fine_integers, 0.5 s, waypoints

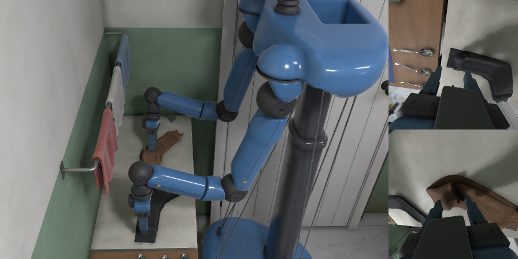R 472 -214 834, 3 31 -95, -10 -95 -31, 57. L 480 248 884, 0 0 -100, 0 -100 0, 55. Base. Camera 364 1187 2014, -4 -79 -62, -100 4 2
47197,-21388,83420,-28216,1471,-230,5683,47960,24768,88440,31408,-75,-15,5507,0,0,0

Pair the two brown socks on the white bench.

47337,-21508,81645,-27086,1100,-195,5286,47951,24769,88445,31409,-76,-15,5507,7,-12,-2
